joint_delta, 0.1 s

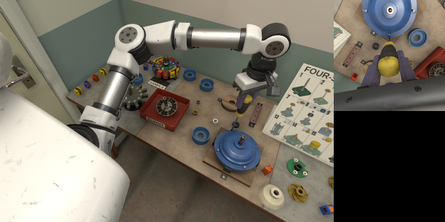R joints -18 114 84 90 66 96 54, 689 -263 1029, -1 0 -100, -79 61 1, 30. Torso joints 574. Base. Camera 199 -266 1499, 54 34 -77, 53 -85 -1

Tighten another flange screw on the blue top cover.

R498507505504496493200490 B500500500
